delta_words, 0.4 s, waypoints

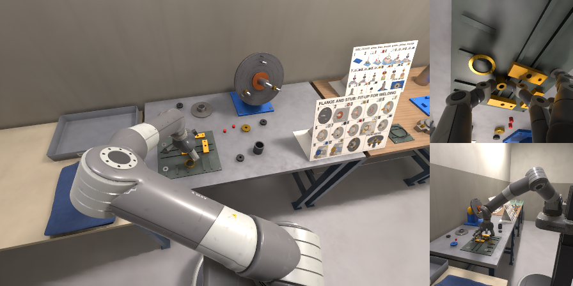R -109 798 528, 19 97 17, -50 -5 86, 18, tips 0 -21 175, 30 113 166, 0 20 179, -30 113 166. Base. Head 0 54. Camera 1694, 0 81 59, 100 0 0

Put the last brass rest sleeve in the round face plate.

R up 5 tipaway 0 close 16t500508498i500486508m500482493r500487508 B500500500
